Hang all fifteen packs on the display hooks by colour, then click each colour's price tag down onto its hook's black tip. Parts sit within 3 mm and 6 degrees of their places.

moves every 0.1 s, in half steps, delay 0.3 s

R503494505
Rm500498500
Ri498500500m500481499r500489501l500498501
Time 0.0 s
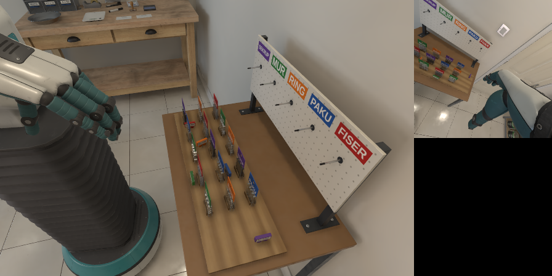C545 R452555310500600500599500511096t515488623i521606624m504606625r487607622l472604602e375550265

Ri496500500m500456485r500458494l502476507
Ri495500500m502444462r502436467l506446496
Rm502457456r503447447l507438468
Ri498500500m502481467r502475452l504460454
Rm501495486
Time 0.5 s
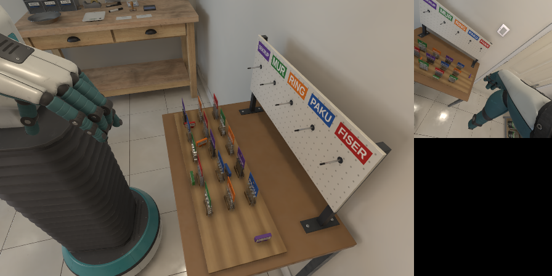C545 R452554310500600500599500510087t515488623i518605624m504574618r487579621l473591608e375550265

Rm500498493l501500485
Rm500500495r500500498l501500497
R503490507l501500498
R501474506e482458501
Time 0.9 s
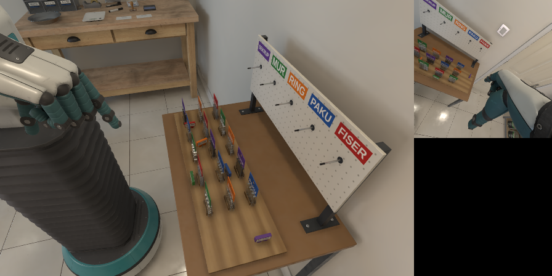C545 R452554310500600500599500510072t515488623i516605624m506544578r490540568l478539564e375550265

R501456504l500500498e463416501
R503442505l500500498e441368509
R505440507e451374513
R504446509e480418508
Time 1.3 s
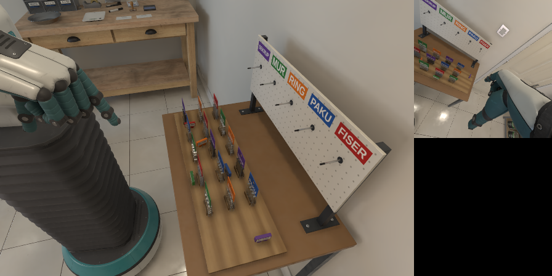C545 R452552309500600500599500510072t515488623i516605624m506544574r490540567l479539562e374548265

R507460507e529504489
Re533530486
hold
hold
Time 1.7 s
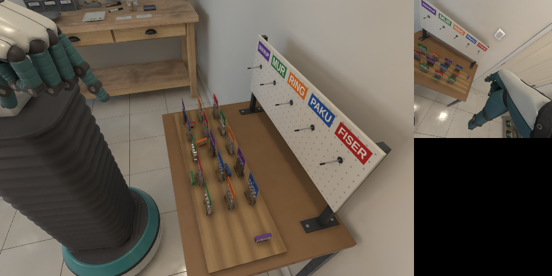C545 R451542310500600500599500510072t515488623i516605624m506544574r490540567l478539560e363523267

hold
hold
hold
hold
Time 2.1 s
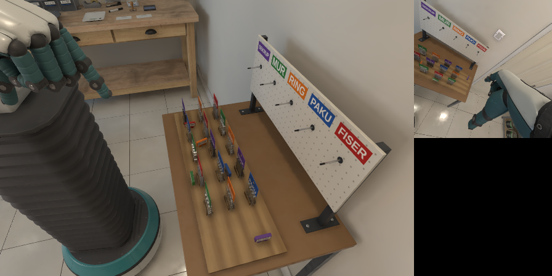C545 R453541310500600500599500510072t515488623i516605624m506544574r490540567l478539560e367526265

R507496503
R511500504502502500500
R518504503504504499500
R524508505508506500500
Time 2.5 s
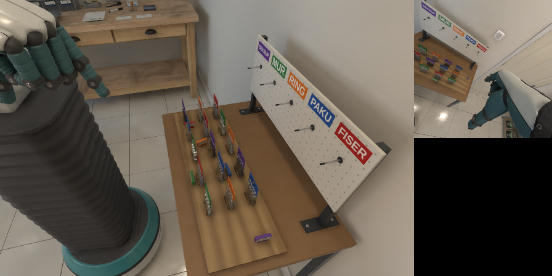C545 R452541310500600500599500510072t515488623i516605624m506544574r490540567l478539560e367526265

R532514504510508500500
R536518503512510500500e529540497
R540524504515510499500e544566496
R546530503516512499500e543570498
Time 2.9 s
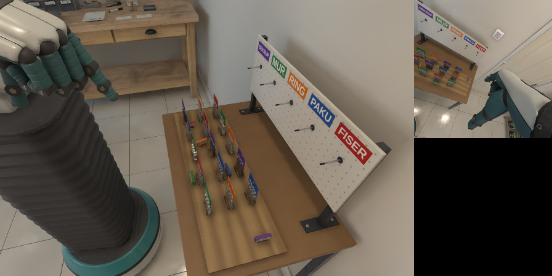C545 R455543310500600504600499508072t515488623i516605624m506544574r490540567l478539560e369528265

R551540502518516499500e536560501
R553546502520518500500e536564505
R555556502522520500500e537570509
R555564500524522503500
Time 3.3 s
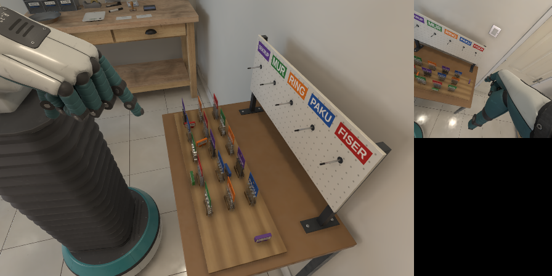C545 R463549310501599515600499500072t515488623i516605624m506544574r490540567l478539560e375537265

R553574500524526505500
R551586500525528507500
R549600501525530507500
R543610500527534509500
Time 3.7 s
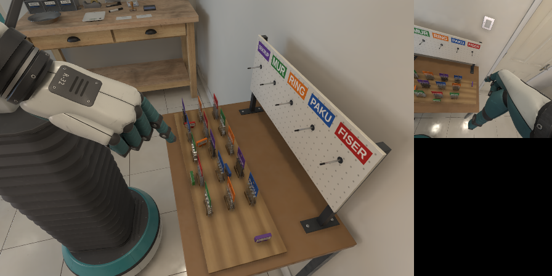C545 R474561310503595530599501485072t515488623i516605624m506544574r490540567l478539560e382551266

R535620501526536511500
R524628501524536511500
R516636501520538510500
R511636498515540507500
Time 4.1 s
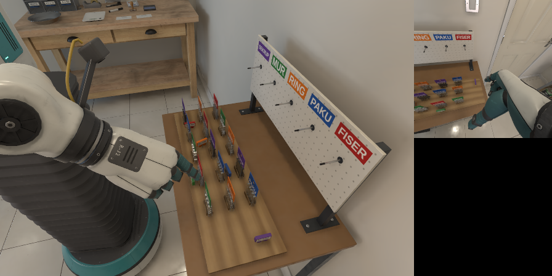C545 R483582310506588547593512465072t515488623i516605624m506544574r490540567l478539560e387571272

R505628495507540503500
R502608490498536498500
R498588489491532492500
R494572489486528489500
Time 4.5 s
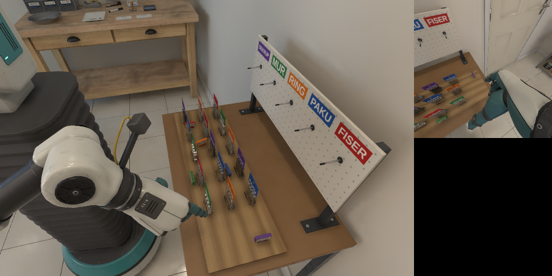C545 R487609309514582556580524445072t515488623i516605624m506544574r490540567l478539560e385590281

R490564490484524489500
R485558491482522488500
R479554494482520488500
R474548497482520490500
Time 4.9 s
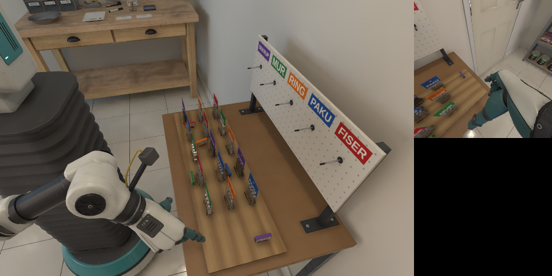C545 R487627306529583547567517428072t515488623i516605624m506544574r490540567l478539560e379606294

R473542501483520493500
R473536503485522493500
R473530505489526492500
R473522505494530491500
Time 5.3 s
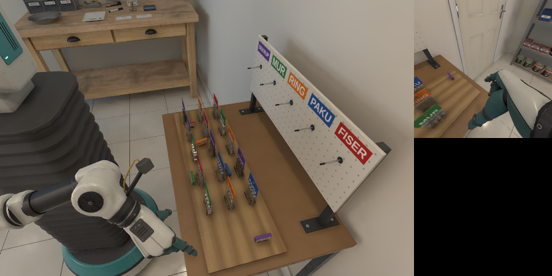C545 R483638304541586531557503418072t515488623i516605624m506544574r490540567l478539560e371615305

R477512504498534487500
R481504502503538486500
R483500503507538485500
R485496503507536485500
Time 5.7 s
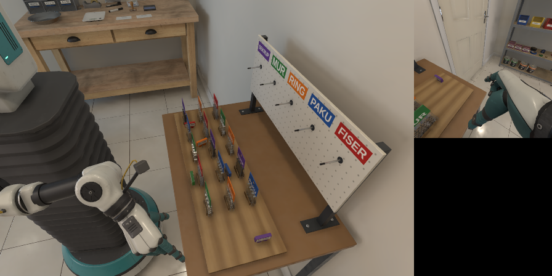C545 R478644304550585518541495409072t515488623i516605624m506544574r490540567l478539560e365621316

R487494502507534487500
R491492502507530487500
R491492502505526487500
R493492503504520489500
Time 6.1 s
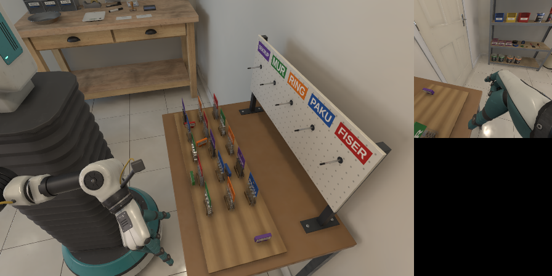C545 R475644304562578506516496401072t515488623i516605624m506544574r490540567l478539560e362624326

R493492503504516491500
R495492503503512493500
R498494502501510496500
R500496502
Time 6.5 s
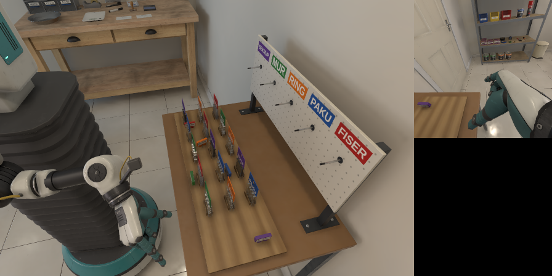C545 R473643303569573498499499400072t515488623i516605624m506544574r490540567l478539560e362625331

R500496502
hold
hold
R500498502500500498500
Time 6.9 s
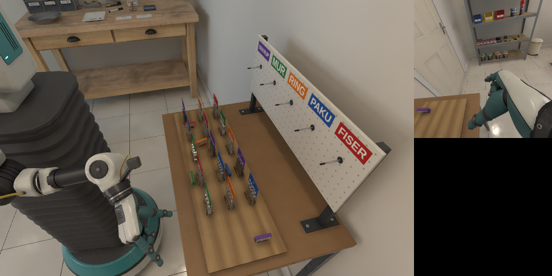C545 R473642303570571495493500400072t515488623i516605624m506544574r490540567l478539560e363626333

hold
R500498502500500500500 B500500502
B499499513
B497496529
B495494547
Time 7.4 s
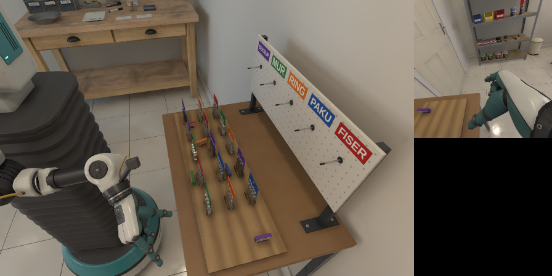C545 R473642303571571495493500400072t515488623i516605624m506544574r490540567l478539560e362626333

B494493559
B494492566
B494492566
B494493559
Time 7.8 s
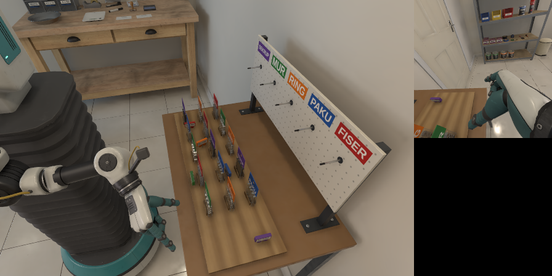C545 R480642314571571502503500400072t515488623i516605624m506544574r490540567l478539560e366626332

B495495546
B497497529
hold
hold
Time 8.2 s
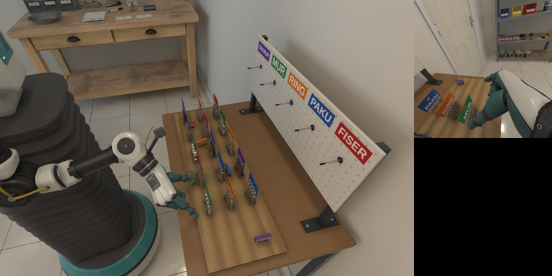C545 R490642334569571515521500402072t515488623i516605624m506544574r490540567l478539560e375626332

hold
hold
hold
E489499
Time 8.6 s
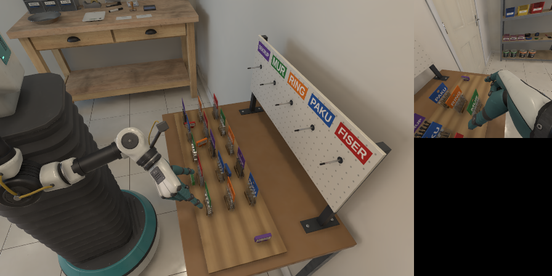C545 R491642338569571517524500403072t515488623i516605624m506544574r490540567l478539560e377626332

E465495
E431491
E398486
E374483
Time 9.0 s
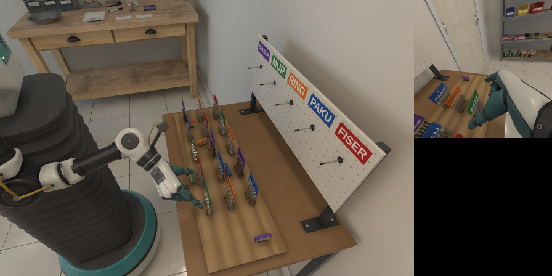C545 R491642338569571517524500403072t515488623i516605624m506544574r490540567l478539560e377626332

E361481
E363482
E379484
E409488
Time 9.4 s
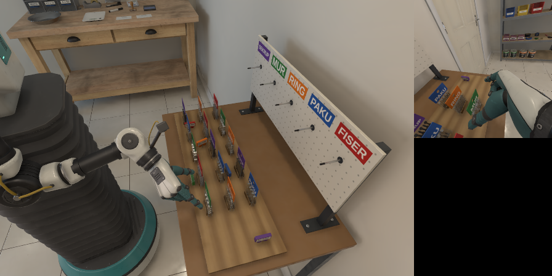C545 R491642338569571517524500403072t515488623i516605624m506544574r490540567l478539560e377626332

E445493
hold
hold
hold
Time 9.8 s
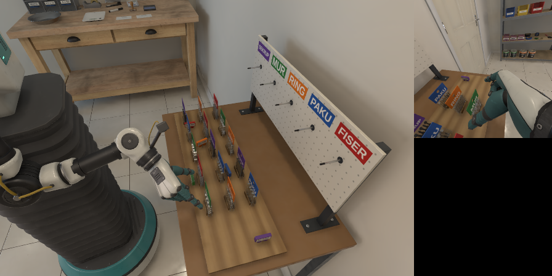C545 R491642338569571517524500403072t515488623i516605624m506544574r490540567l478539560e377626332

hold
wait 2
R505506504t500505501i499496501
R510520506
R520540508i500496501
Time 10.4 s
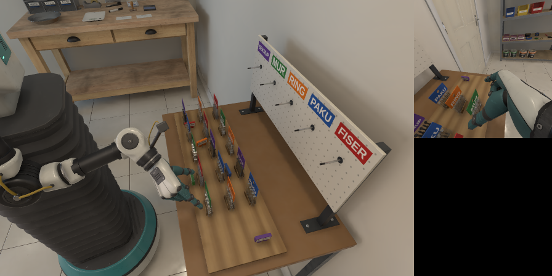C545 R491642338569571517524500403072t515488623i516605624m506544574r490540567l478539560e377626332

R524558508t500506502i500494502r500500499
R527562508t500516503i500483503m500500498r500501498l501500498
R524558508t500508501i500493501m500499500r500500499l501500499
R519544506t500517501i500483501m500500498r500501498l501501498
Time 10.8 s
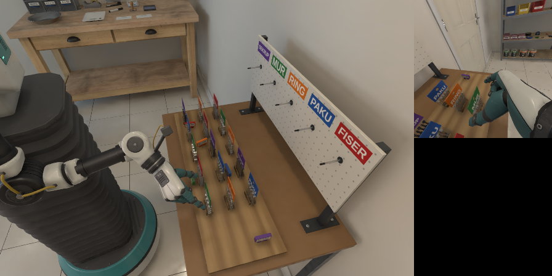C545 R494648339568571517524500403065t515493624i515601625m506544574r490540567l478539560e378626333

R512530505t501528499i502474499m500500497r500500497l500500497
R506518503t500492499i500508499m500500501r500500501l500500501
R502512504t499485497i500516497
Rt498482496i499518496r500500502l500500502
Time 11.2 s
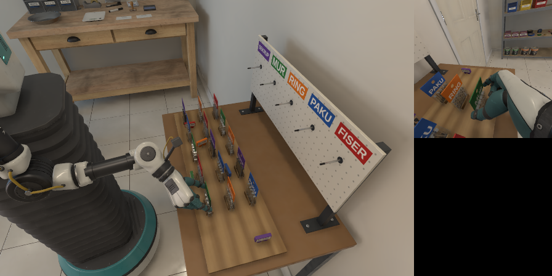C545 R499659340569571517524500403042t515507626i515586627m506544573r490540565l479539558e382626336

Rt500495499i500504499
Rt500499500i499500500r500500501
Ri500498501
hold
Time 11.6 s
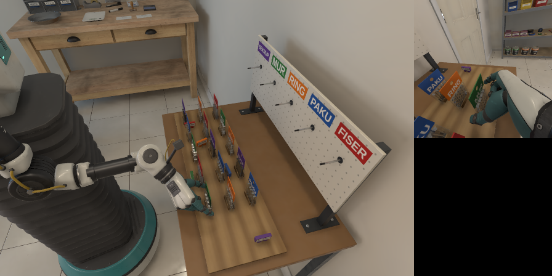C545 R499662340569571517524500403062t515495624i515600625m506543574r490540566l479539559e383626337

hold
Ri500499500
R499494503
hold
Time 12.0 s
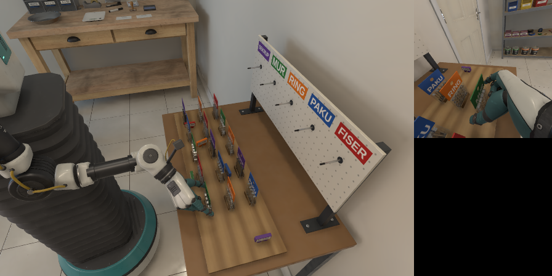C545 R499661340569571517524500403060t515496624i515598626m506543574r490540566l478539559e383626337

hold
hold
R498500501t500512500i500489500
R498502501
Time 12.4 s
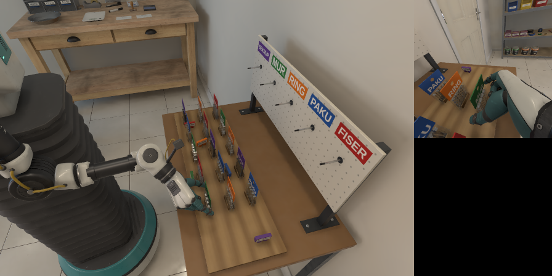C545 R499661340569571517524500403059t515496624i515597626m506543574r490540566l478539559e383626337

Rt500511500i500490500
R500498500t500505500i500497500
Rt500505500i500495500m500500499r500500499
Rt501512499i501487499m500500497r500500497l501500498
Rt501520498i502480498
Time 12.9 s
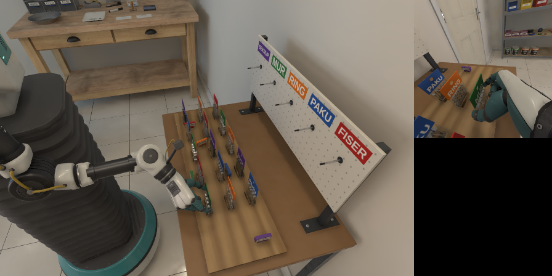C545 R499662340569571517524500403042t515508625i515586626m506543574r490540566l478539559e383626337

Rt501520498i502480498m500500497r500500497l501500497
R498486501t501523497i502477497m500500497r500500497
R497472499m500500497r500500497l501500497
R497448499m500500497r500500497
R499426498m500500497r500500497l500500498
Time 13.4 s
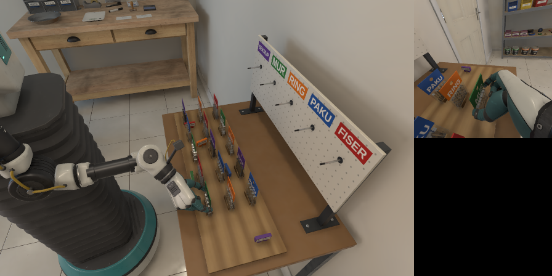C545 R499662340568571517524500403038t515510624i515584625m506543571r490540563l479539557e383626337

R502406487499504498500m500500497l500500498
R506398472499506498500t502522497m500500497r500501497l500501498
R511402447500512500500
R513420425500516500500m500501498l500501499
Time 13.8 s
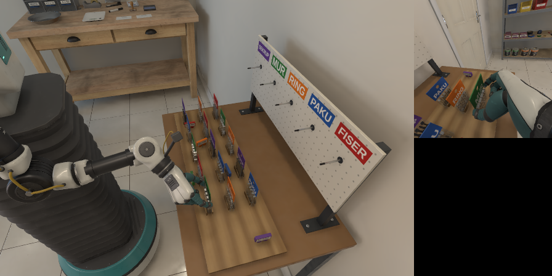C545 R499651339569571517524500403038t514511624i515584625m506544567r490540560l479539554e383626335

R517442408498518501500
R517460399498520501500t502522497m500501498r500501499l500501499
R518470393500522500500
R518476393500524500500
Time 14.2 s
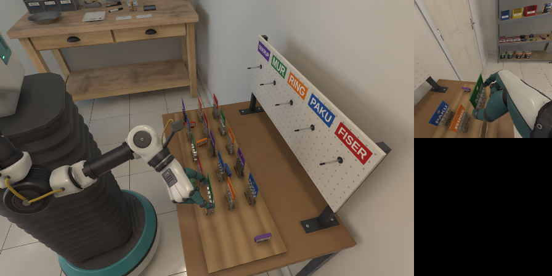C545 R501634327570570511515500401038t515511624i515584625m506544564r490540557l479540552e389623326

R518476393498522501500r499501499l500501499
R518476393498522501500
R520476392500522500500
R519476395500524500500
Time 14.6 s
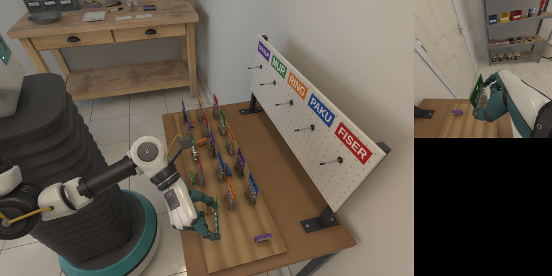C545 R505628305571571501501500400039t515511624i515584625m506545562r490541557l478541551e396614308

R518476398500522500500
R515478408498520501500
R514482423497516499500
R510486441499512498500
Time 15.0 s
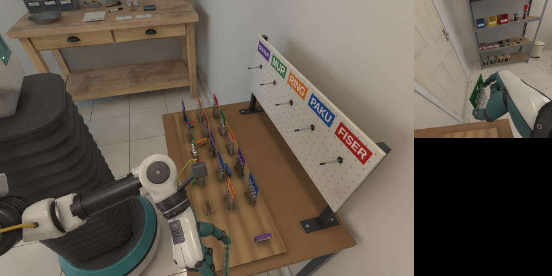C545 R509624283570571490485500401039t515511624i515584625m506545562r490542556l478542551e402603295

R506488456500510500500
R505488470
R502492483498504501500
R500494491
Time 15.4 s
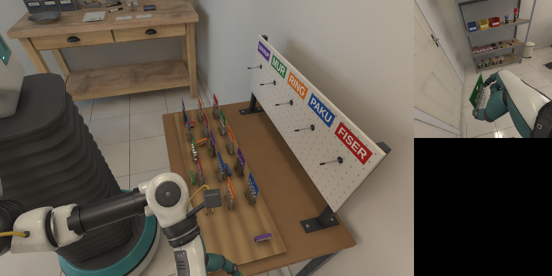C545 R512622267569570483475500403039t515511624i515584625m506545562r490542556l478542551e406596289

R499496498500502500500
R498496501
hold
Rt503522497r500501500
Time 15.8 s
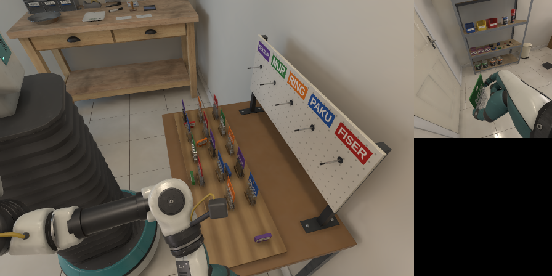C545 R513621263568571480473499404039t515511624i515584625m506545562r490542556l478542551e407594289

hold
B501503504
B505510513
B510522526
B514534540
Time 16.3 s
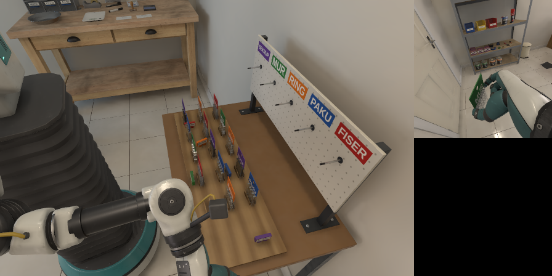C545 R513621263568571480473500404039t516511625i515584625m506545562r490542556l478542551e407594289

B518544552
B521552562
B523558567
B524561571
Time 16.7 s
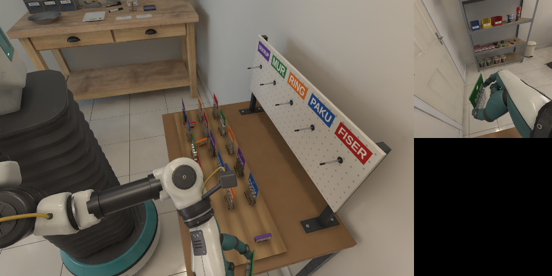C545 R520622283569571486479500402039t516511625i515584625m506545562r490543556l478542551e414595302

B524561573
B522559570
B521555565
B519548556
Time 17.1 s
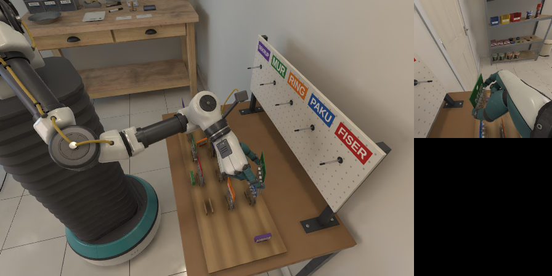C545 R535621344571571499499500400039t516511625i515584625m506545562r490543556l478542551e426594341

B515538545
B511527533
B507515520
Rt500522497
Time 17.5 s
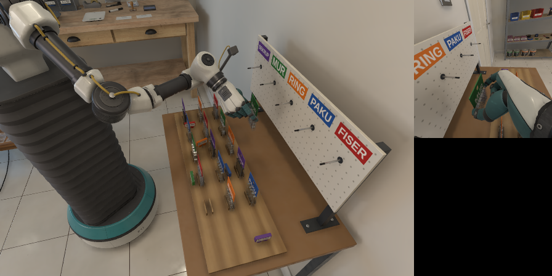C545 R537621405570571512517499402039t516511625i515584625m506545562r490543556l478542551e432594380

hold
hold
hold
hold
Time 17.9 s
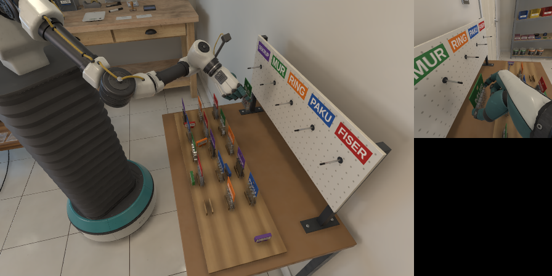C545 R536621425569571516524499403039t516511625i515584625m506545562r490543556l478542551e432594394

hold
hold
hold
hold
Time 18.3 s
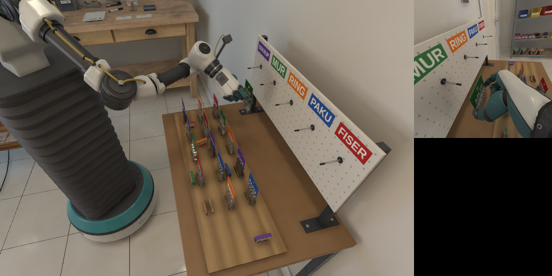C545 R536621424569571517524500403039t515511624i515584625m506545562r490543556l478542551e432594394

hold
hold
R506494504
R516494505
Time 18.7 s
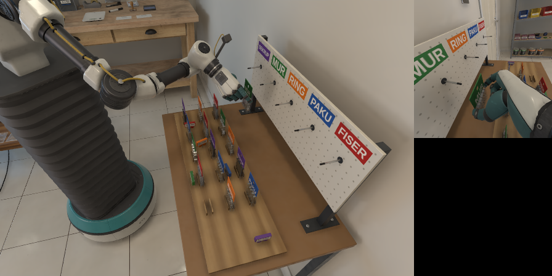C545 R536621424569571517524500403039t515511624i515584625m506545562r490543556l478542551e432594394

R524496505
R522496505
R516496505
R508494504
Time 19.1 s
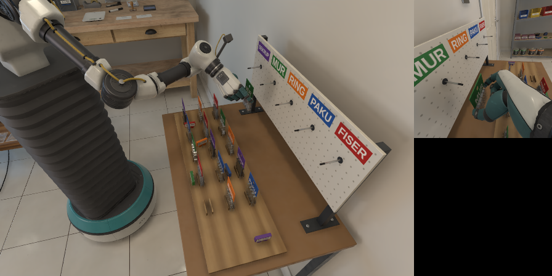C545 R538621425569571517524500403039t515511624i515584625m506545562r490543556l478542551e432595396

R502494502
hold
hold
hold
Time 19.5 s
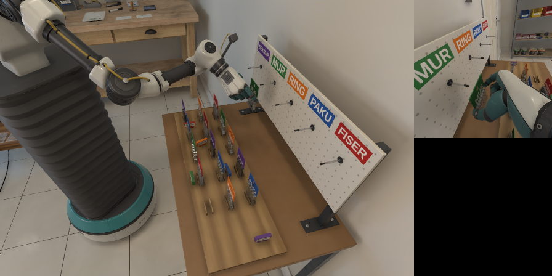C545 R542621425568571517524500403039t515511624i515584625m506545562r490543556l478542551e433596401

R506496502
R514496504502500500500
R522496507
R524496509502500498500
R526496509
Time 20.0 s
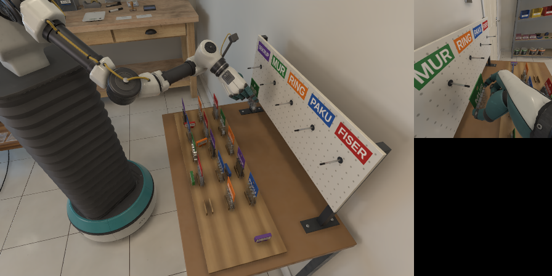C545 R542621425569571517524500403039t515511624i515584625m506545562r490543556l478542551e434596402

R528496509
R536494509
R540494509
R536494511
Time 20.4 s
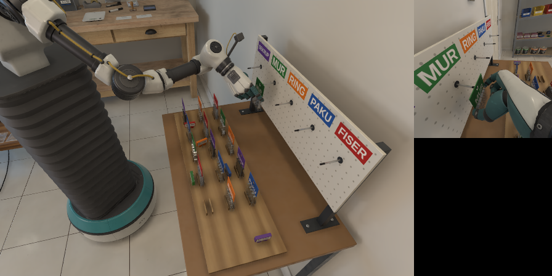C545 R547621427569570518524501403039t515511624i515584625m506545562r490543556l478542551e436596408

R526496509
R514498504
R506500502t502522497
hold
